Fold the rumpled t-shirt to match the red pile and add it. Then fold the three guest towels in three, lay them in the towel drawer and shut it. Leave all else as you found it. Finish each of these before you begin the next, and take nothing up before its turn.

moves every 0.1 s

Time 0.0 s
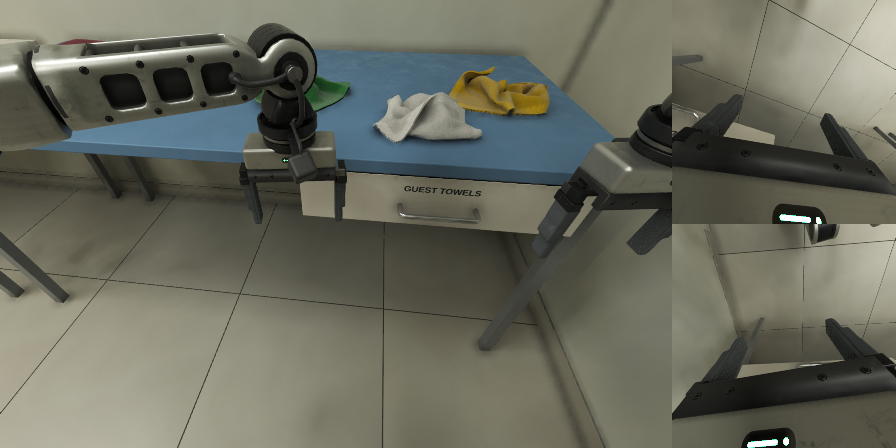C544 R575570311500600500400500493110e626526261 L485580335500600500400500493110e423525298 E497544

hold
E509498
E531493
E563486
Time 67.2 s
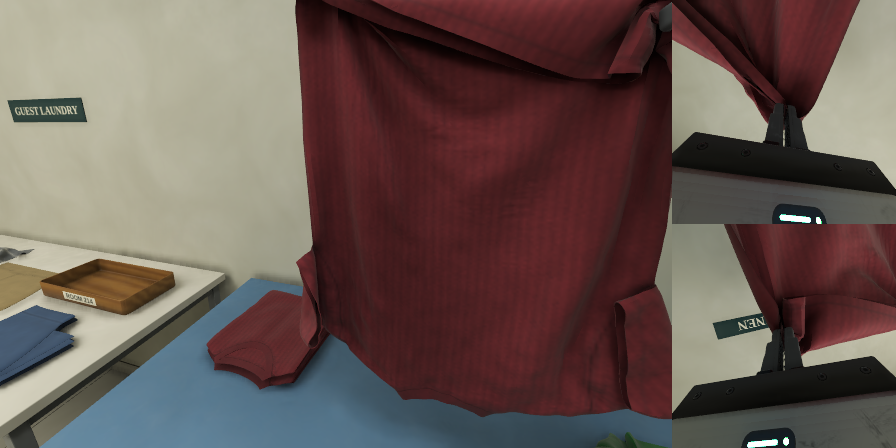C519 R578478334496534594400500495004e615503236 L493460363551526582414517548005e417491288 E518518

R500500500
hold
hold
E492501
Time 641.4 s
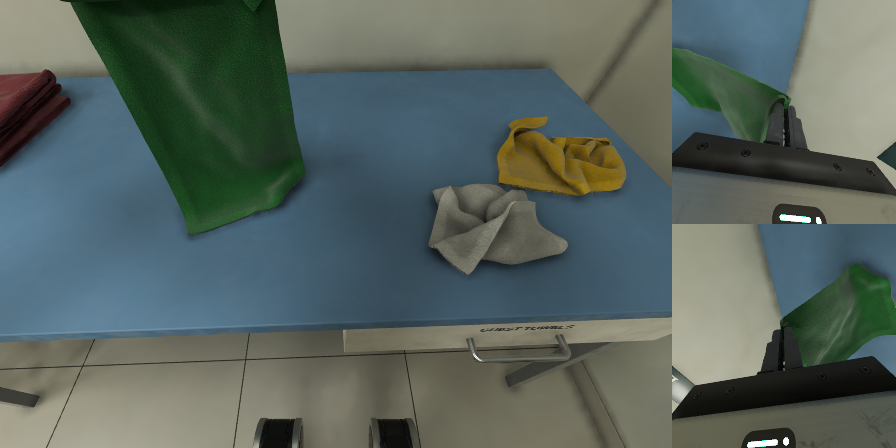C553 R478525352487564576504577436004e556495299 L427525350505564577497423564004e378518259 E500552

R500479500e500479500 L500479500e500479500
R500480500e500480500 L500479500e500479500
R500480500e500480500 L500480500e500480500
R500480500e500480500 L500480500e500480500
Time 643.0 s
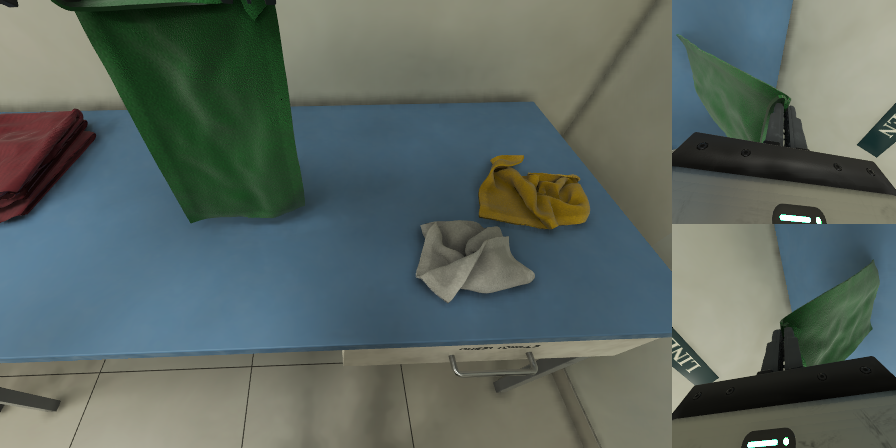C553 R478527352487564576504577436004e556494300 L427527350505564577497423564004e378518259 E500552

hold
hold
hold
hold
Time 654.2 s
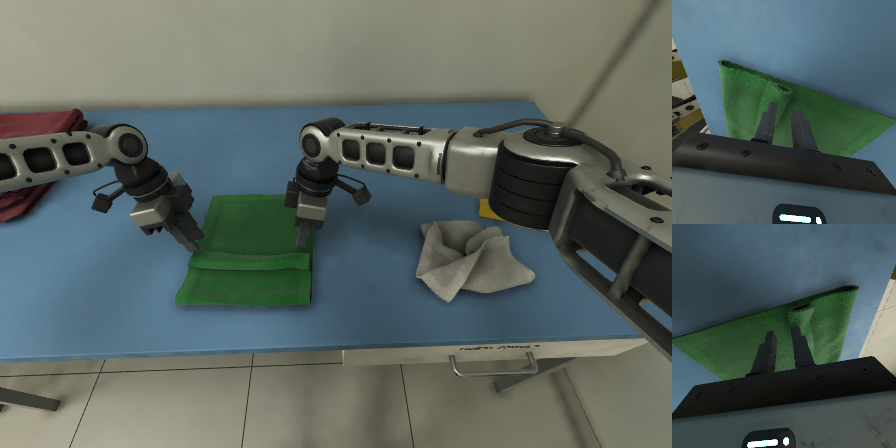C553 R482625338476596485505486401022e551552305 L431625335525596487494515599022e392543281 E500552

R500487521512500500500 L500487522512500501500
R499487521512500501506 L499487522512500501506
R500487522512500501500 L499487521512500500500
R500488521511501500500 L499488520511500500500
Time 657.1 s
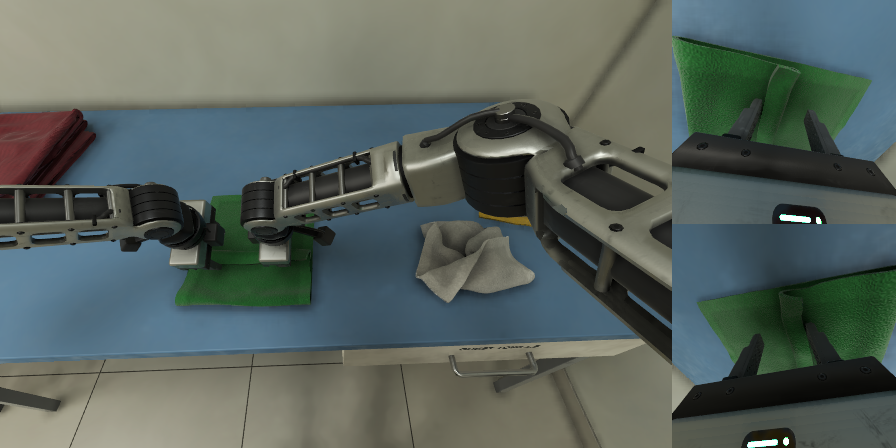C553 R473630336495594534505534406060e540546304 L440630334501594534495466594060e388544277 E500552

R499500522 L500500522
R499500522 L500500522
R499500522 L499500522
R499500522 L499499522
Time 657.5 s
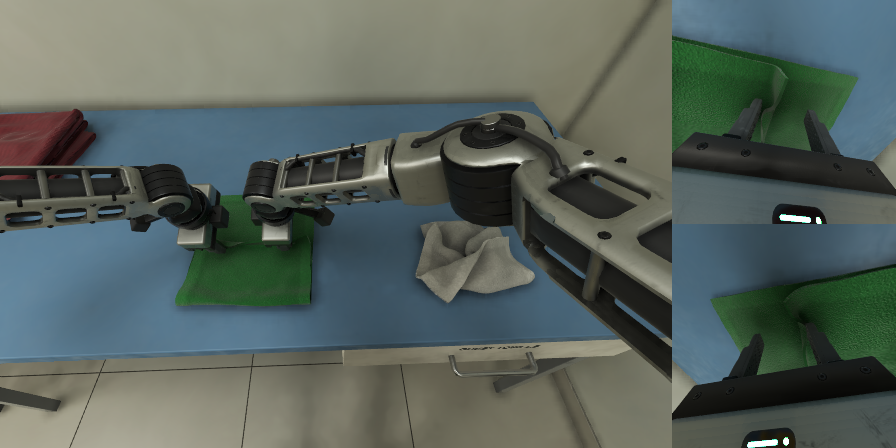C553 R472630346495594534505534406060e537548303 L440630344501594534495466594060e392544281 E500552

R499500522 L499500522
R501499521500500501490 L498499522500500499490
R504493518499499503500 L495493518498501497500
R508486515497498505490 L491486514497501495490
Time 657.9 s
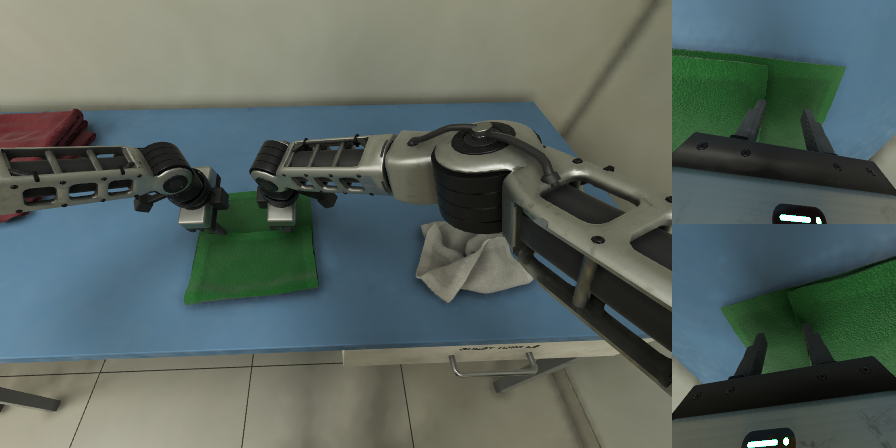C553 R474628354492594532505532405040e535550302 L438628352505595532495468595040e396544284 E500552

R510482514496498506500 L489482512496502494500
R510483513496498506500 L489483511496502494500
R506490508497499504500 L494490508498501496500
hold
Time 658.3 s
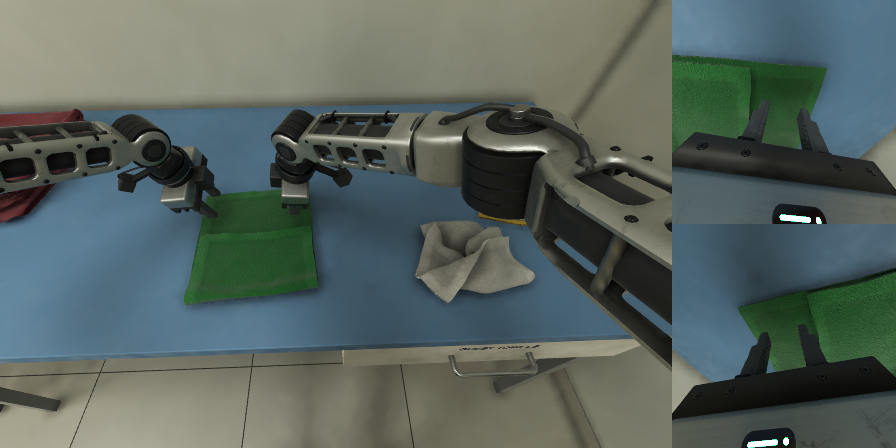C553 R477622359484595526505528404040e541547304 L434622356512595528495473596040e394542284 E500552

L500500500
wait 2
R500500500
Re501498502 Le499499500
Re502499503 Le498502500
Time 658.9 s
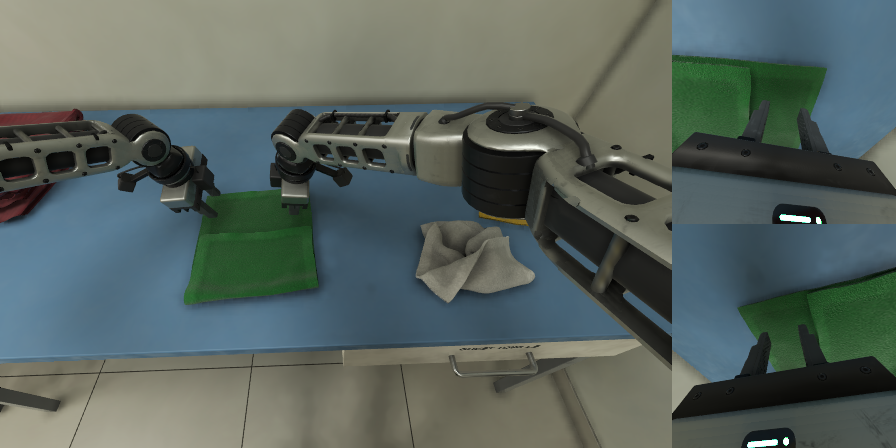C552 R477622359485595527505528404040e541546305 L434622356512595528495472596040e394541284 E500552

Re504503503 L500499500e497505498
R500499500e505505502 Le497507498
Re505506502 Le497508498
R500499500e505507503 Le496509498
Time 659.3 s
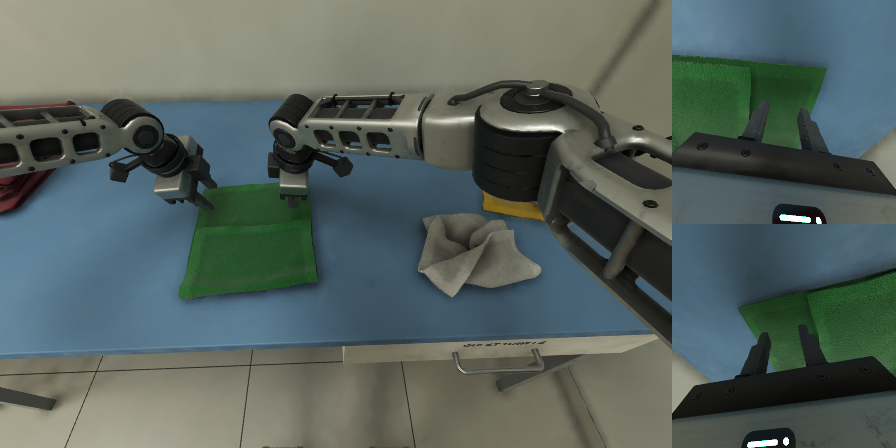C553 R477615359485595527505528404040e543542306 L434616356512595528495472596040e393538283 E500552

Re505507503 Le496511497
Re504508502 L500499500e496512497
Re504508502 Le497511498
Re504509502 Le497512498
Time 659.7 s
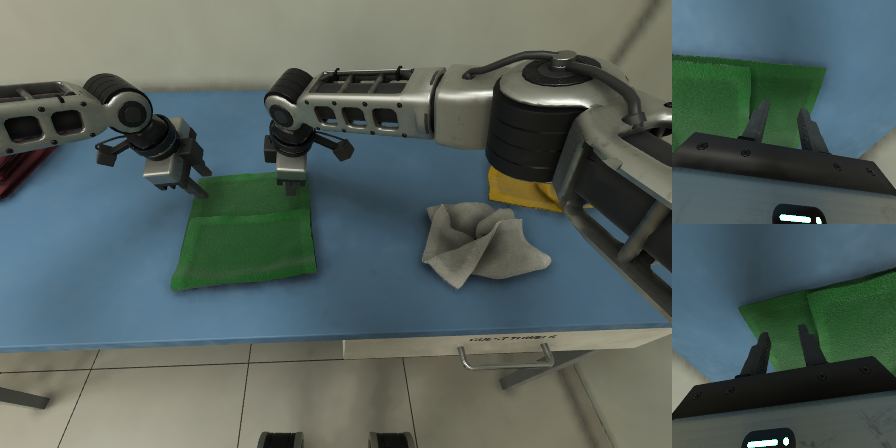C553 R477607359485595527505528404040e545537307 L434607356512595528495472596040e391534282 E500552

Re504510502 Le497513498
Re503509501 Le498512498
R500500500e502508501 L500500500e498511498
Re501508501 Le499510499
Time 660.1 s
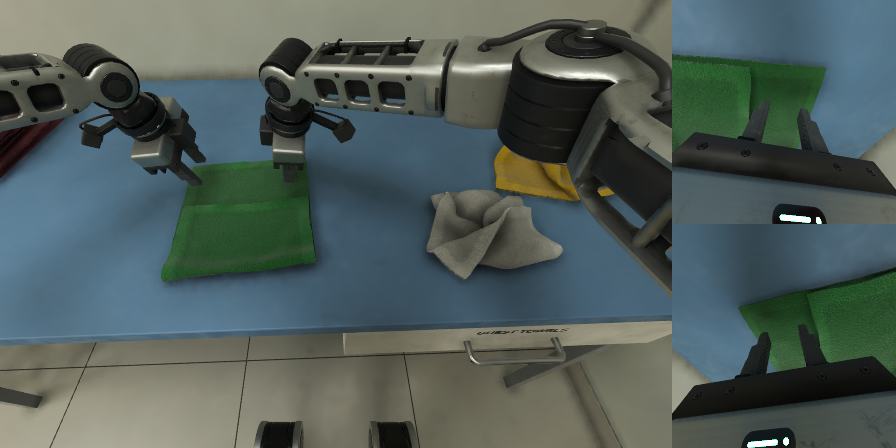C553 R477598359484595527504528404040e546532307 L434598356512595528495472596040e390531281 E500552

R500501500
Re501505500 L500500500e499507499
Re501505500 Le499508499
R500502500e501504500 Le500506500
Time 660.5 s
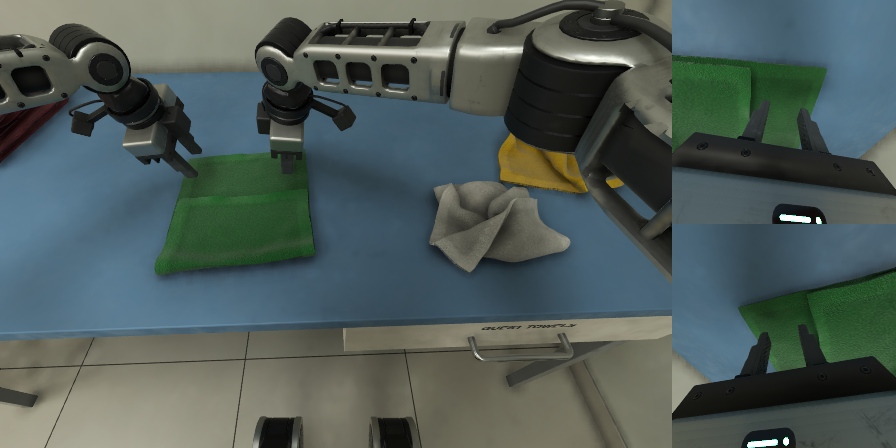C553 R477593359485595527505528404040e546530308 L434593356512595528495473596040e390529280 E500552

hold
hold
hold
hold
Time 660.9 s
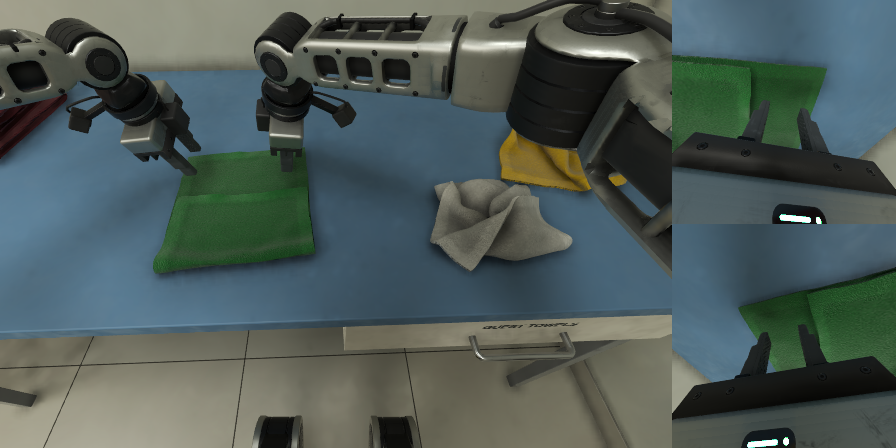C553 R477592359485595527505528404040e547529308 L434592356512595528495473596040e390529280 E500552

R502506494495499499497 L498506492495499500497
R504511488490497497494 L497511484490497501500
R505512487488496497500 L496512482488496502496
R505512487488497497496 L496512482487496501493
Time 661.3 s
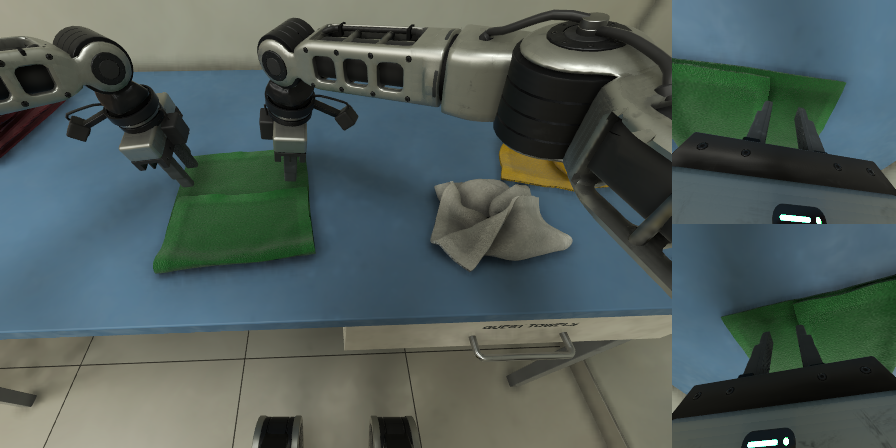C553 R479596354488598512509513401029e545532307 L433597350510598514491487599030e390529281 E500552

R506512487488497497500 L496512482487497501500
R505510487489497497500 L496511483489497501500
R503507492493498498500 L498506490493498501500
L499502497
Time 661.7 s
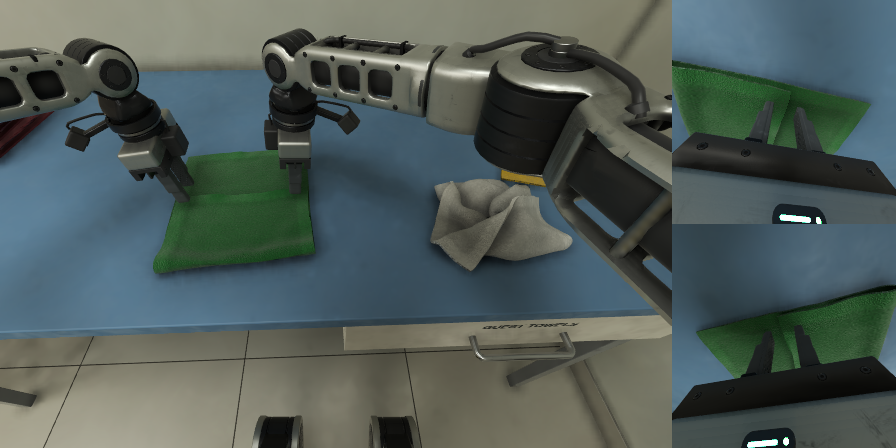C553 R480600350491600499513500401030e542536306 L432600344509600501487500599030e391531282 E500552

hold
hold
R500504500 L500504499
R500509500 L500509499
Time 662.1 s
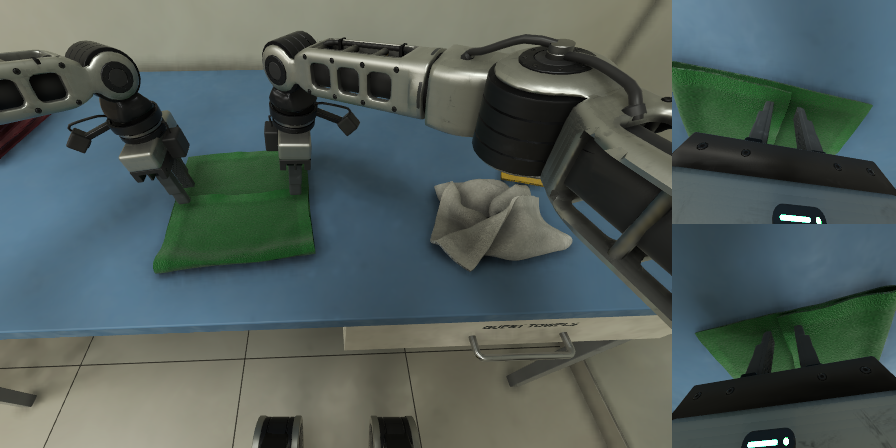C553 R480601350491600499513500401030e541536306 L432601344509600501487500599030e391531282 E500552

R500511500 L500511499
R500510500 L500510500
R500506500 L500506500
L500502500
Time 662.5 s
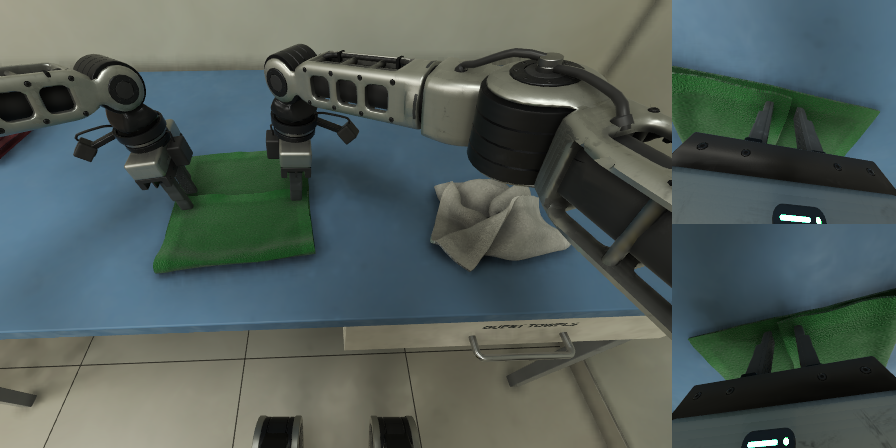C553 R480605350491600499513500401030e541538306 L432605344509600501487500599030e392533283 E500552

hold
hold
R501501498500500500495 L500501499500500500494
R501501497500500500490 L500501498500500500489
R500501497 L500501497
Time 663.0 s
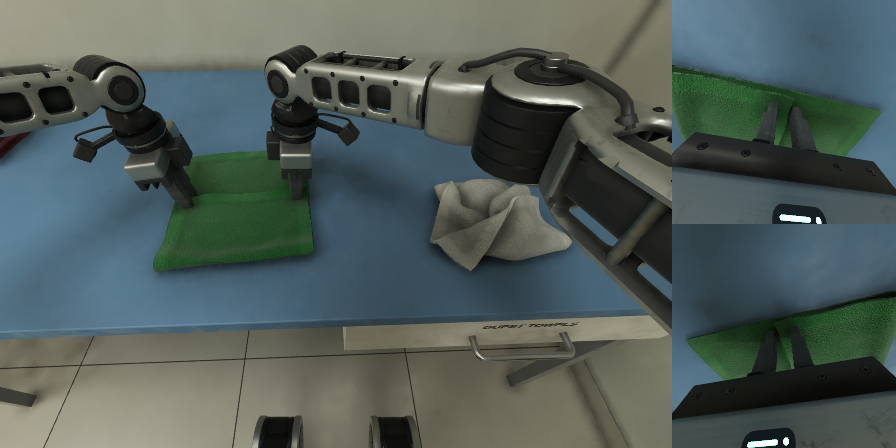C553 R481605349491600499513500401019e542538306 L432605343509600501487500599019e391533282 E500552

R500501497500501500494 L500501497500500500494
R500501497 L500501497
R500501497500500500495 L501501497500500500495
R501501497 L501501496
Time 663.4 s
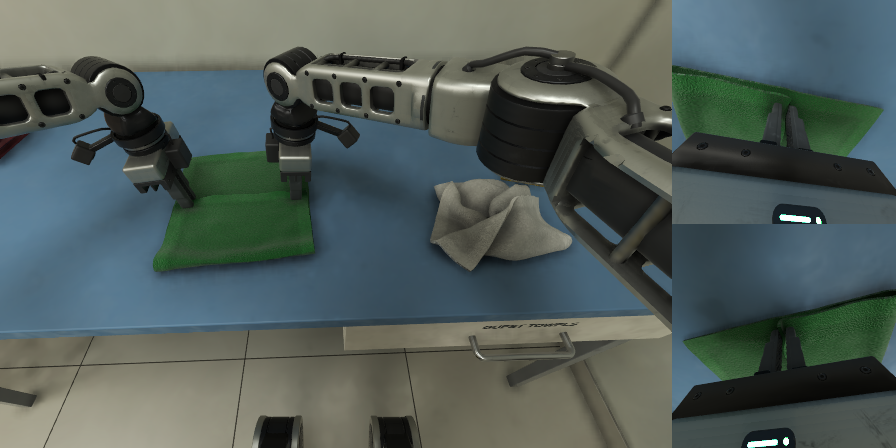C553 R481605348491600499513500401008e543538307 L432604342509600501487500599009e391533282 E500552

R501501498 L500501496
hold
R500501499
R500501499500500500497 L500501500500500500497
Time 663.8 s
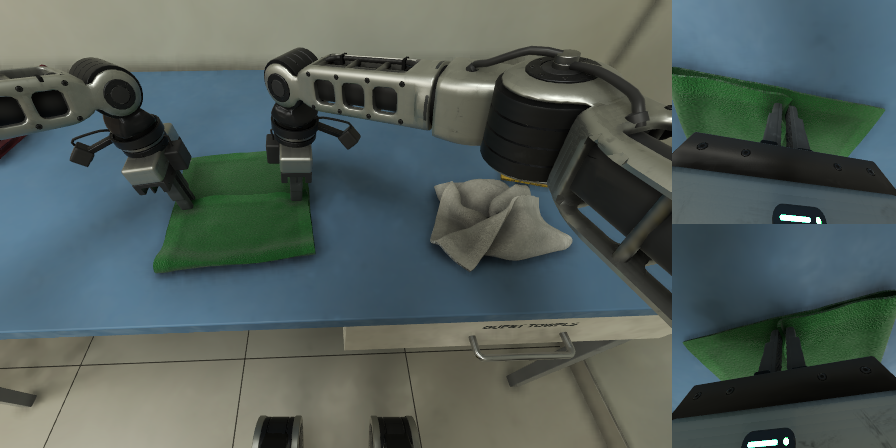C553 R481605347491600499513500401004e544538307 L432604341509600501487500599004e390533281 E500552

hold
R500501500 L500501500500500500503
L500501500500500500495
hold
L500500500
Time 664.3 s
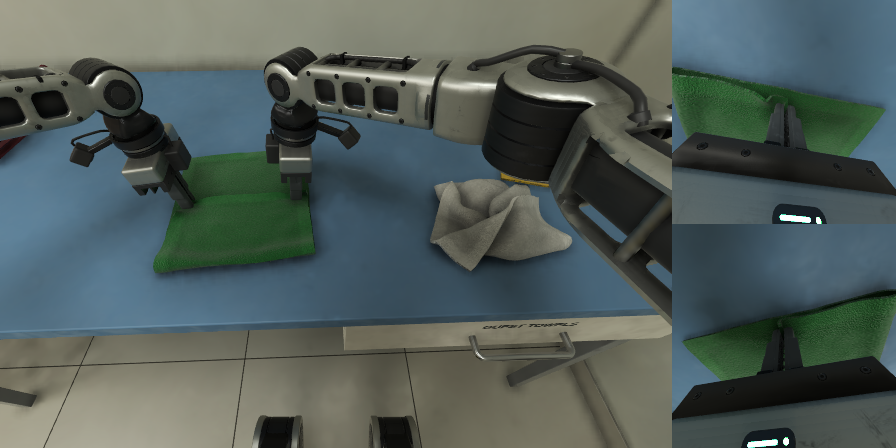C553 R481604347491600499513500401004e544538307 L432604341509600501487500599003e390533281 E500552

R500501500
hold
hold
R500501501
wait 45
R500500500 L500500499
R501496499 L500495498e498494498
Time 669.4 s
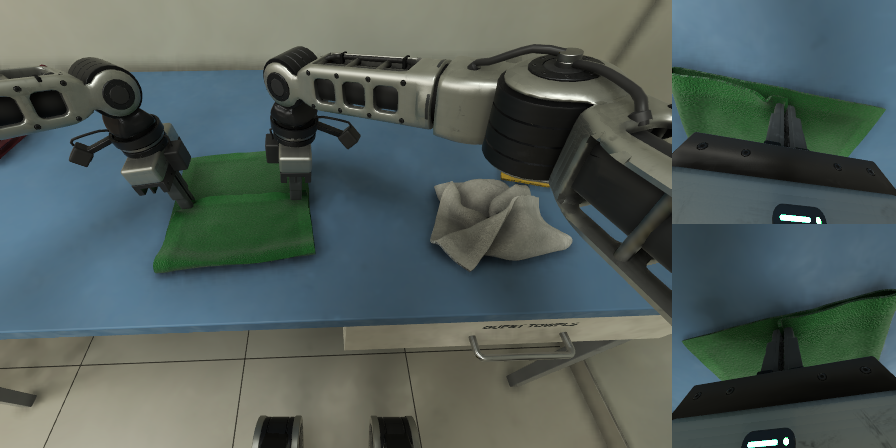C553 R481604346491600499513500401004e544538307 L432604340509600501487500599003e390532281 E500552

R501490498 L500490497
R501487497 L501487497
R500488496 L501488496
R500493498 L500492498
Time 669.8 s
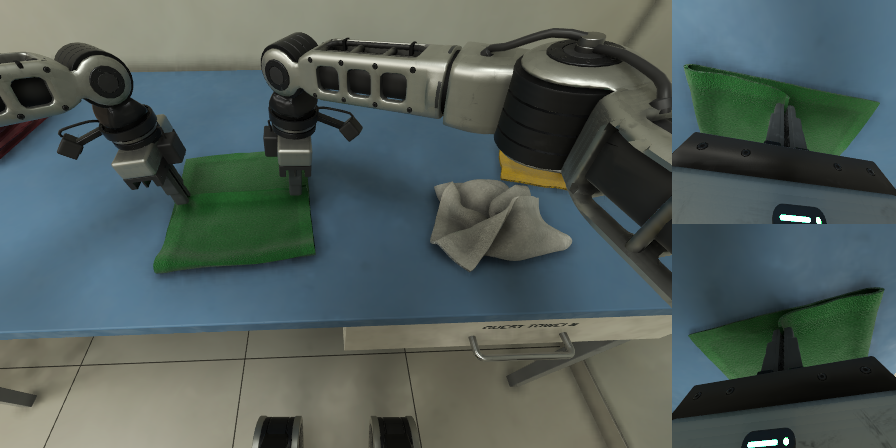C553 R481599345491600499512500401003e546535307 L432599339509600501487500599003e389530279 E500552

R500497499
hold
hold
hold
R501491493499499499500e503491501 L501491491499499500500
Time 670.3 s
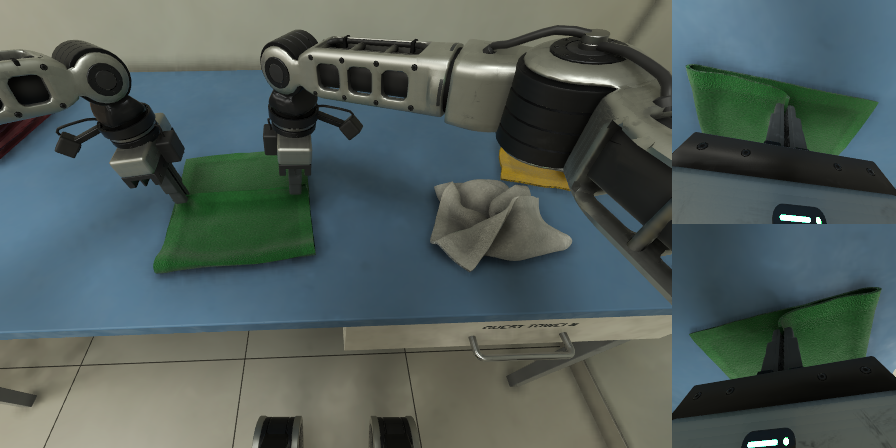C553 R481598344491600499513500401003e547535307 L432598338509600501487500599003e389530279 E500552

R502481485497498499500e509485501 L503481481497498500500
R503477482497497500500 L503476478497498499500
R503478483497497500500 L502477479497498499500
R503478483497498499500 L502478478496497500500
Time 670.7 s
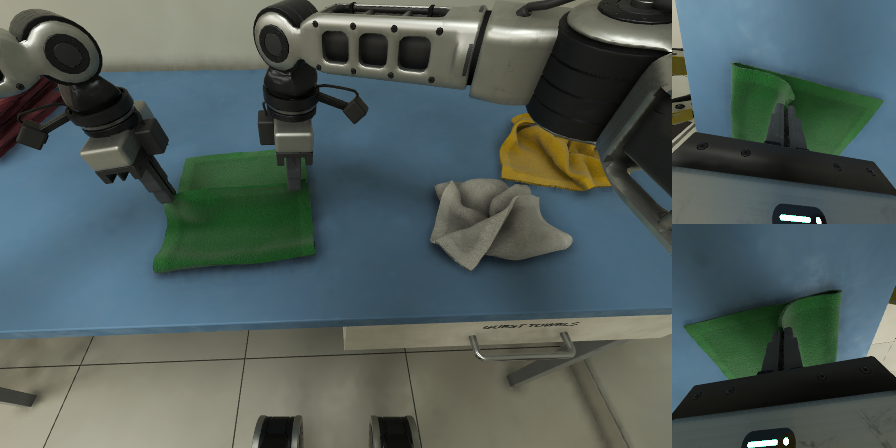C553 R482589338492600495516496401003e551528308 L434589330510600498484504599003e385526274 E500552

R502479482497498499500 L503480478496498500500
R502485481 L503486479e493493489
R502492481 L502493480
R502496481499500500500 L502495481
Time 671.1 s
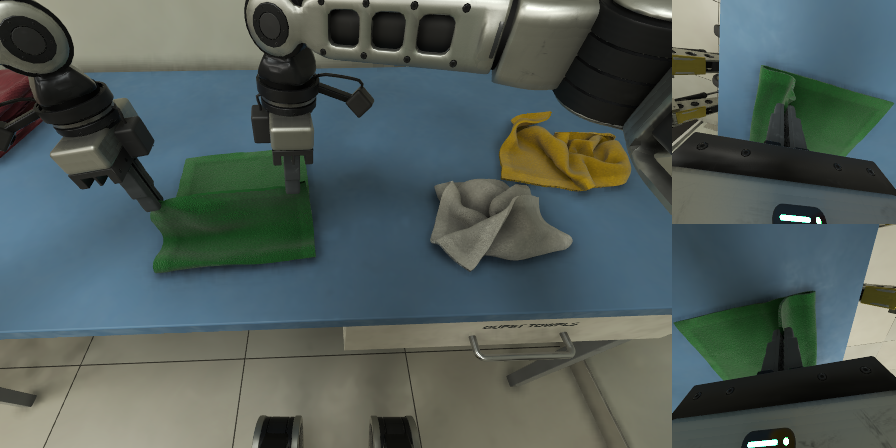C553 R484582329493599492518494402003e555525308 L435583320510599495482507598003e382524269 E500552

R502498482 L502497483
R501505490497500500500 L501505491497499499500
R500513500494500499500 L500513499494499499500
R500517505492500499500 L500517504493500499500
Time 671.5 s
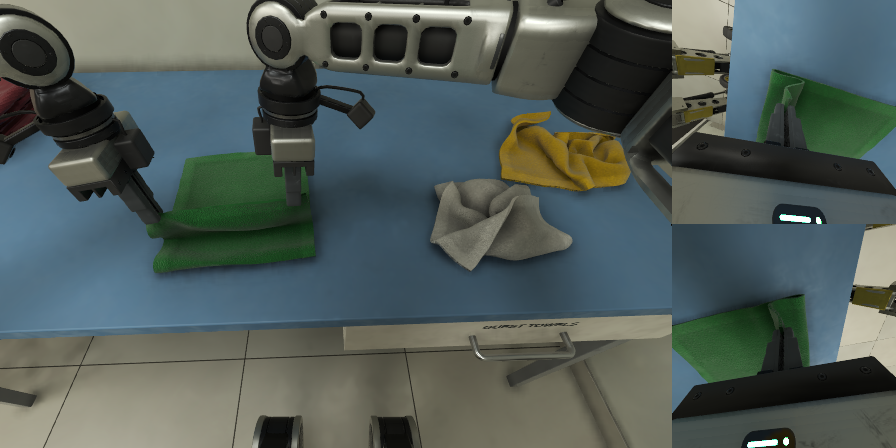C553 R484586326494599486518487402003e556527308 L435586317511599489482513597003e381525268 E500552

R500517505493499499500 L499518506493500499500
R499517510494499499500 L499518511494500499500
R498518517494500499500 L498518516495500499500
R497519519495500499500 L498518519495500499500
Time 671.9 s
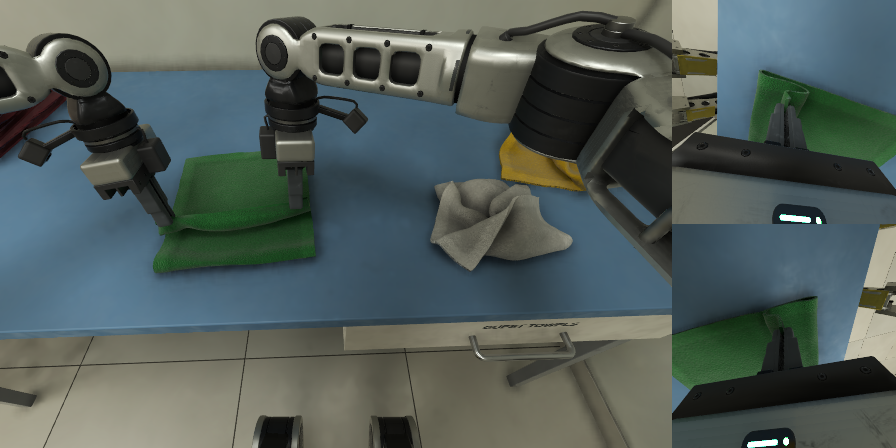C553 R483593331495597476518477404003e549533308 L435594322513597480482522596003e385528274 E500552

R498518518496500499500 L498517518495500499500
R499515515497500499500 L498515515e512503515
R499513513 L498514513
R498513512 L499512512
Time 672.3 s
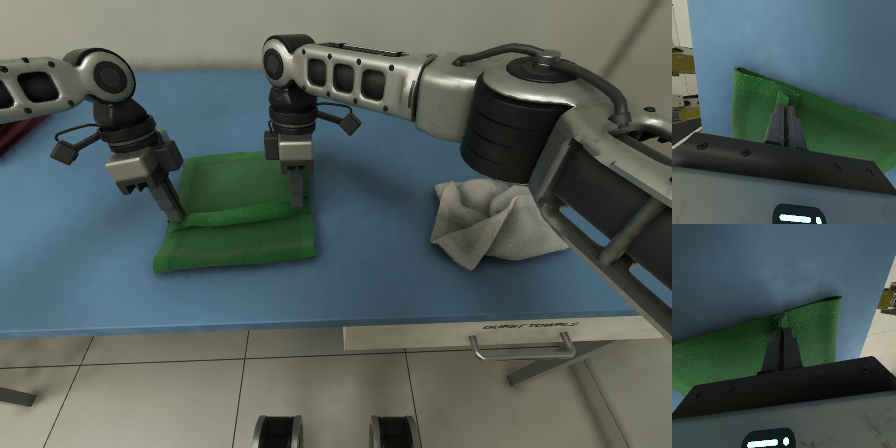C553 R483600338496596472518474405003e539538306 L434600329514596476482526595003e390530281 E500552

R498512511 L499512511
R499508506 L499507507500500500500
hold
R500500501 L500501500
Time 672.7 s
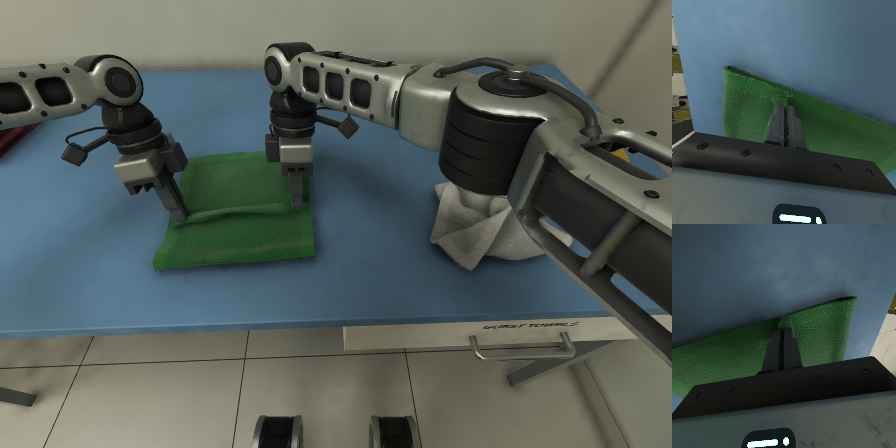C553 R482603340496596473518474405003e534539304 L433603331514596476482526595003e392532283 E500552

hold
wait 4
R500500501
hold
hold
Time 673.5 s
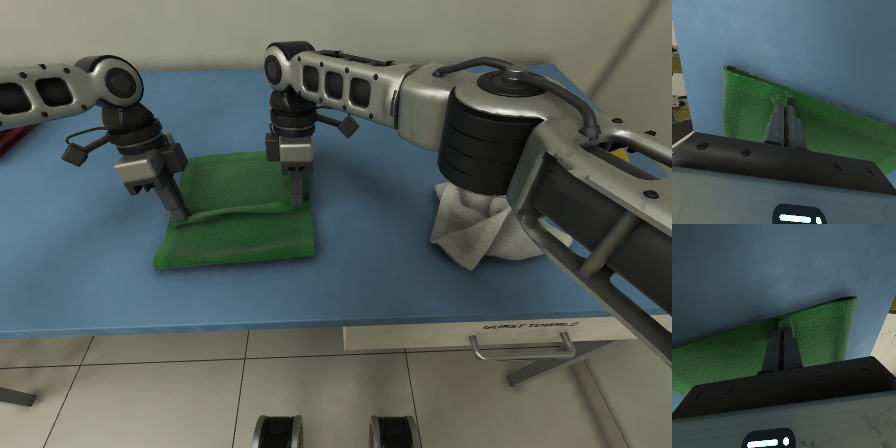C553 R482603340496596473518474405003e534539304 L433603331514596476482526595003e392532283 E500552

R501486493502501500500e519488507 L500486493501501501500
R501472484503502501500e535479511 L500471486503502501500
R502466479503502501500 L500465483504502500500
R501467479503502501500 L499467483503501500500
